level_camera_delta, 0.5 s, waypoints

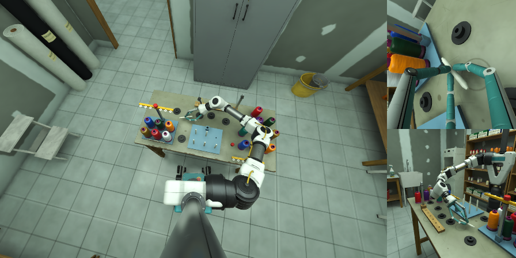R -61 997 491, -78 62 -8, 61 79 6, 7, tips 0 -8 199, 10 4 200, -10 3 199. Base. Camera 1038, 0 93 36, 100 0 0

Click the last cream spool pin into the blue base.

R511445514503498482493t501500500i492498498m508499498 B500500500
